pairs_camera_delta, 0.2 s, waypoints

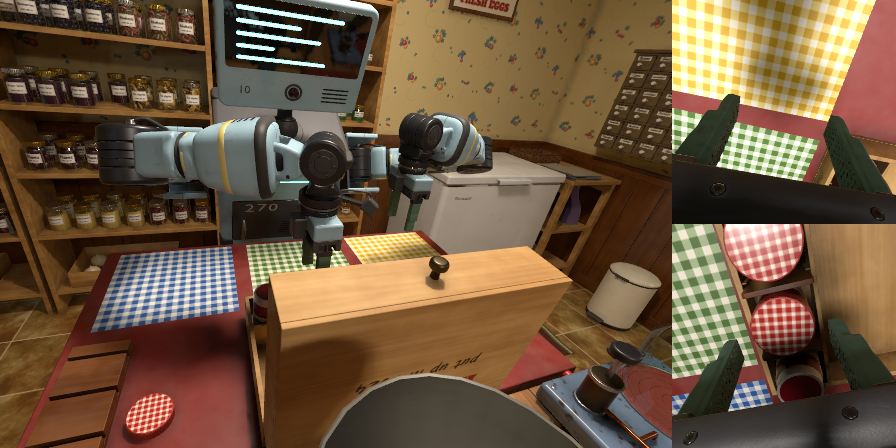R -41 84 584, -11 89 45, 33 46 -82, 70. L 157 -13 785, -12 89 45, 34 46 -82, 70. Base. Camera 468, 11 -89 -45

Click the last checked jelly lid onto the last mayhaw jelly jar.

R: position x=-20 y=-4 z=-22 rotation rx=+0.0 ry=+0.1 rz=-0.2 | L: position x=+0 y=+0 z=-1 rotation rx=+0.1 ry=+0.2 rz=+0.3 | base forward=+0 left=+0 turn_left=+0.0
